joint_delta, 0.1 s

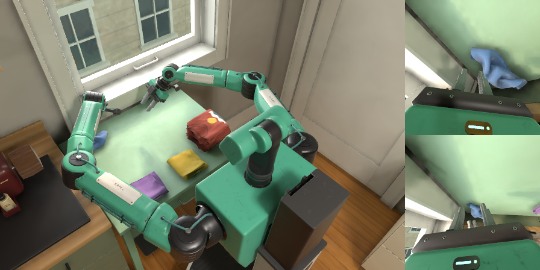R joints 88 25 -87 66 110 -57 -57, 787 -53 881, 22 61 -76, -97 7 -23, 39. L joints 98 22 -105 60 -92 65 -100, 842 182 869, 39 0 -92, -59 76 -26, 27. Torso joints 490. Base. Camera -249 470 1912, 51 -44 -74, -64 -77 1

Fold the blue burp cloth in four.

L491485502470503498436500 B500500500
